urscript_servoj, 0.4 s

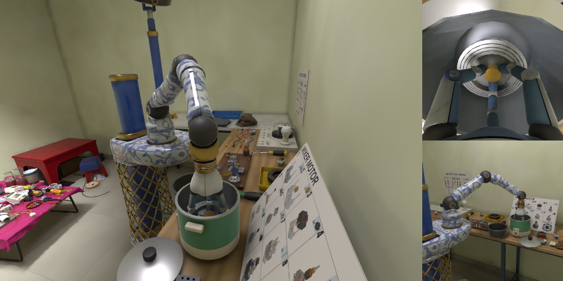R joints 16 54 -28 77 27 56 13, 534 -301 85, 0 1 -100, 46 -89 -1, 25, tips 0 -20 145, 19 9 145, -17 11 145. Torso joints 559. Base. Camera 786 -667 467, -50 80 -33, 85 52 -5
servoj([0.2798, 0.9429, -0.4847, 1.3373, 0.4768, 0.9810, 0.2266])
rq_move(210)
set_thumb([0.000, -0.020, 0.145])
set_index([0.019, 0.009, 0.145])
set_middle([-0.017, 0.011, 0.145])
set_torso([0.559])
set_base([0.000, 0.000, 0.0000])

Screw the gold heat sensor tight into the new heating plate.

servoj([0.1716, 1.0017, -0.6838, 1.3396, 0.6715, 1.0365, 0.9884])
rq_move(237)
set_thumb([0.000, -0.007, 0.139])
set_index([0.000, 0.003, 0.136])
set_middle([-0.003, -0.003, 0.136])
set_base([0.000, 0.000, -0.0002])
